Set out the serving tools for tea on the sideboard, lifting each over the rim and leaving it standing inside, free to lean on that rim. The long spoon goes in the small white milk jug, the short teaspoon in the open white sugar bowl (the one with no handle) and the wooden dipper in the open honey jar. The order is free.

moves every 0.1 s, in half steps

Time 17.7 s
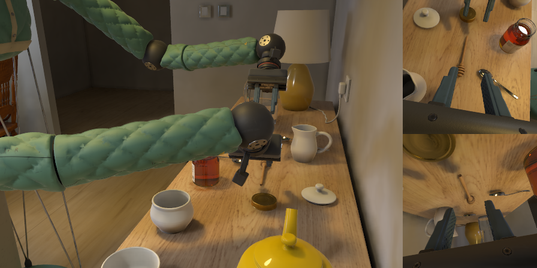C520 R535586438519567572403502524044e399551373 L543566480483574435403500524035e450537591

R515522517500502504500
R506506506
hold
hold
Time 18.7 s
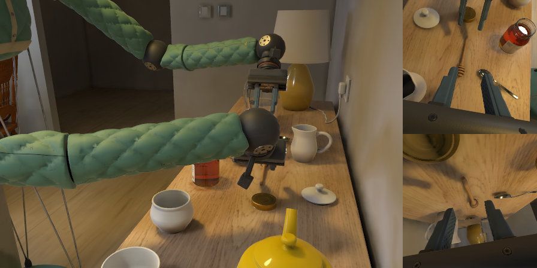C520 R537589441519567571403500525044e401551376 L543566480484574435403500524035e450537591

hold
hold
R503522510500498500490
R507544520500496500482
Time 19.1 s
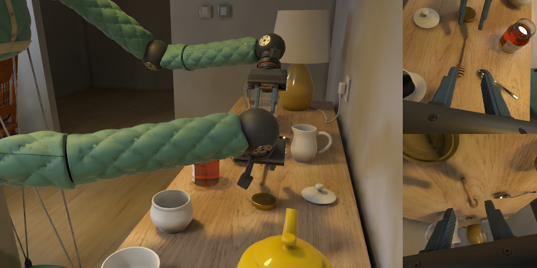C520 R537590441518567571403500525043e402551376 L543566480484574435403500524035e450537591

R507552524500496500500
R505538518
R501526512
R498514508
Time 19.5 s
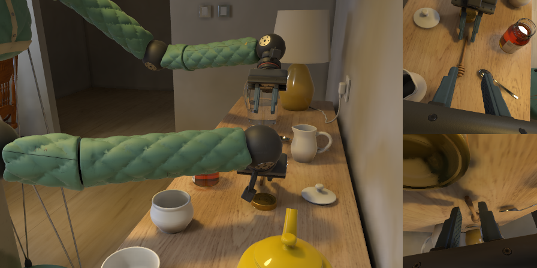C520 R539600445517567572403500523026e404552382 L543566480483574435403500524035e450537591

R496506502
hold
hold
R498496498500500500474
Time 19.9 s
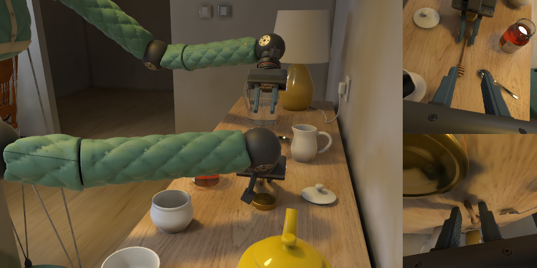C520 R538601446517568572403500523026e404552383 L543566480484574435403500524035e450537591

hold
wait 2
R498496498
hold
hold
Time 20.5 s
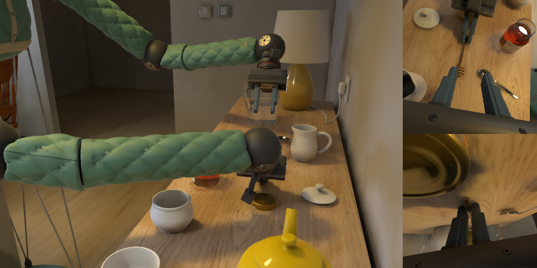C520 R538601446517568572403500523007e404552383 L543566480484574435403500524035e450537591

R496474498498496494500e516488495
R494452498493492486500
R492436496489486479500
R488432499486482473500
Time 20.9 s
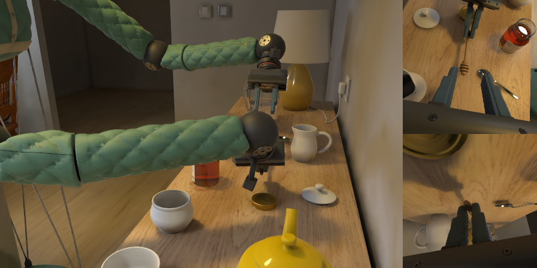C520 R538592445520570569402512516007e403551378 L543566480484574435403500524035e450537591

R488434497484480471500
R486442499484480473500
R486446497484480471500
R484448499484480471500
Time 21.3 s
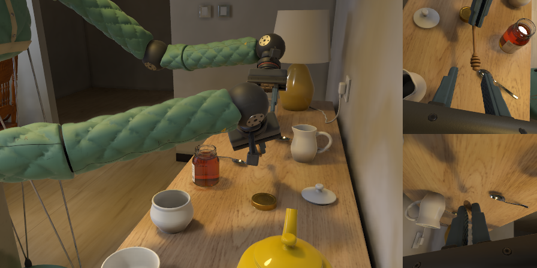C520 R535580445525573564406533499007e401550371 L543566480484574435403500524035e450537591

R482450497482480473500
R482450497482480473500
R480450497482478473500e506478472
R480454497480478473500
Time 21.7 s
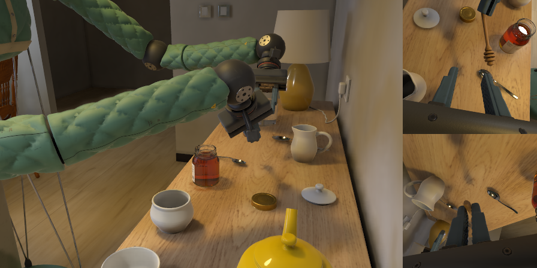C520 R532572445530575559414547483007e399547364 L543566480483574435403500524035e450537591

R478454497481478475500
R476456497481478475500
R476458497481478477500
R478460495479478475500
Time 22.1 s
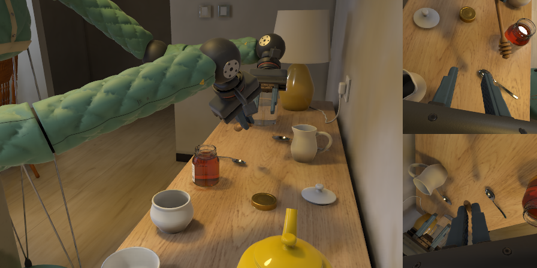C520 R527562444535578552429559460007e398543357 L543566480484574435403500524035e450537591

R476462497479478477500
R474462497479478477500
R474464497477478479500
R474468497477478479500
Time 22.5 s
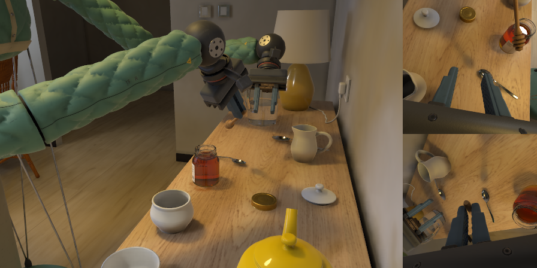C520 R523556444540579546445561443007e397539351 L543566480484574435403500524035e450537591

R476470495477478479500
R474472497477476479500
R474474497477476481500
R474476497475478481500
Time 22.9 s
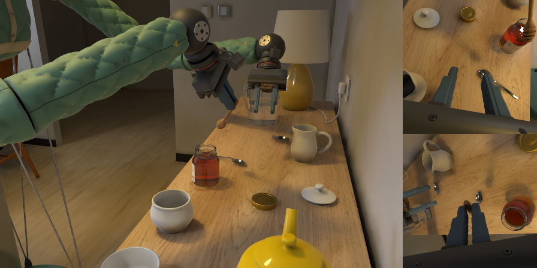C520 R518551444545581538467555423007e397535346 L543566480484574435403500524035e450537591

R476478495475478481500e509472477
R474480495475476483500
R474482495475476483500
R476484497473478483500
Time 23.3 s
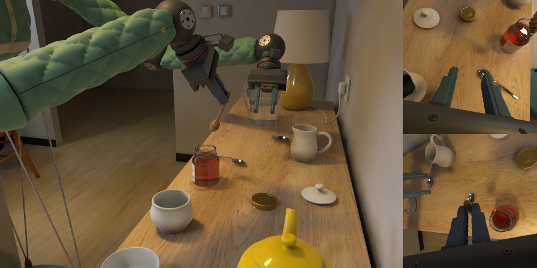C520 R514547443549581532484544412007e397529340 L543566480484574435403500524035e450537591

R474488497473478485500
R476488497473478485500
R476492497475478487500
R476494497479482489500
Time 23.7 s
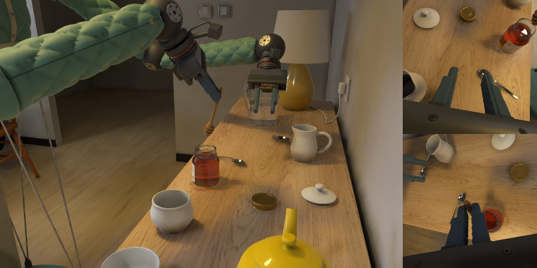C520 R509546443553581525503527404007e398525337 L543566480484574435403500524035e450537591

R480498497484486493500
R484498497488490495500
hold
hold
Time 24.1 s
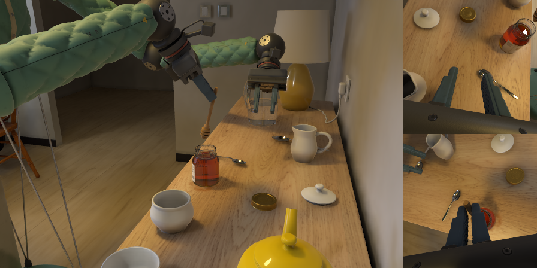C520 R507546442555581521511518402007e397523335 L543566480484574435403500524035e450537591

R498498500500500500500
hold
hold
hold
R494518500
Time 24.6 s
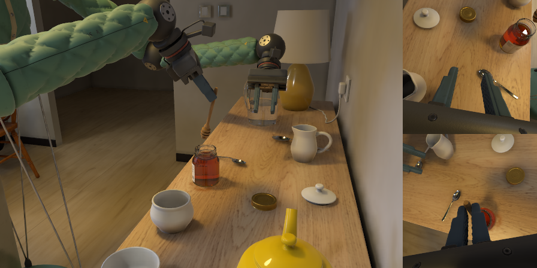C520 R507546443555581521511518402007e397523335 L543566480484574435403500524035e450537591

R492542500
R490566503500500498500e484524509
R490578505
R490576505
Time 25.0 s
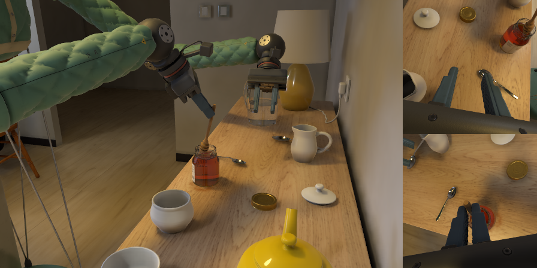C520 R505558443555581521511518402007e394527336 L543566480484574435403500524035e450537591

R492564502
R492550502
R494540502
R494530500
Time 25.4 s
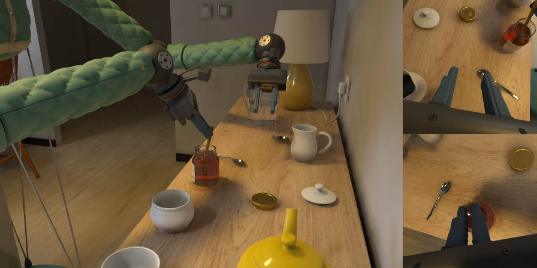C520 R504570444555581521511518402008e390533338 L543566480484574435403500524035e450537591

R494522498
R496510498
hold
hold
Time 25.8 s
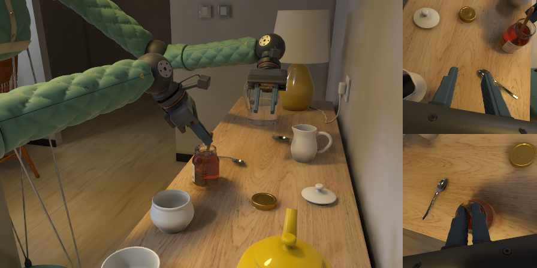C520 R504574444555581521511518402008e389534339 L543566480484574435403500524035e450537591

hold
hold
hold
R498496500502500500529
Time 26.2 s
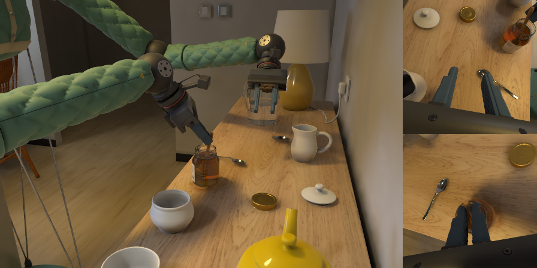C520 R504574444555581521511518402007e389534339 L543566480484574435403500524035e450537591

hold
hold
R496498498
R496496498
